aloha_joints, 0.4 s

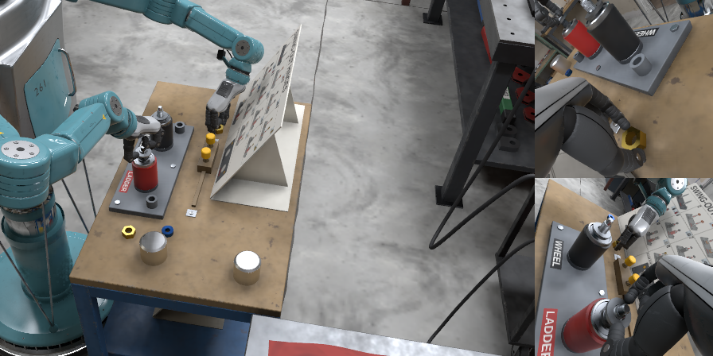R joints 105 45 -111 134 55 -46 49, 377 -74 120, 1 1 -100, 59 81 1, 18, tips 17 23 107, 17 68 108, 6 45 64. L joints 68 32 -68 65 103 -83 -89, 500 180 18, 0 0 -100, 41 91 0, 17, tips 16 -24 124, 16 -70 125, 6 -43 73. Torso joints 328. Base. Camera 729 -1095 1123, -4 71 -71, 99 14 8
[1.182, 0.561, -1.178, 1.128, 1.793, -1.457, -1.557, 0.18, 0.016, -0.024, 0.124, 0.016, -0.070, 0.125, 0.006, -0.043, 0.073, 1.826, 0.789, -1.946, 2.333, 0.959, -0.804, 0.855, 0.19, 0.017, 0.023, 0.107, 0.017, 0.068, 0.108, 0.006, 0.045, 0.064, 0.328, 0.000, 0.000, 0.000]

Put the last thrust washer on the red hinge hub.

[1.176, 0.560, -1.177, 1.123, 1.791, -1.451, -1.563, 0.22, 0.016, -0.021, 0.124, 0.016, -0.072, 0.125, 0.006, -0.043, 0.075, 1.781, 0.786, -1.954, 2.322, 0.903, -0.798, 0.866, 0.04, 0.017, 0.025, 0.105, 0.018, 0.063, 0.107, 0.006, 0.045, 0.064, 0.328, 0.000, 0.000, 0.000]
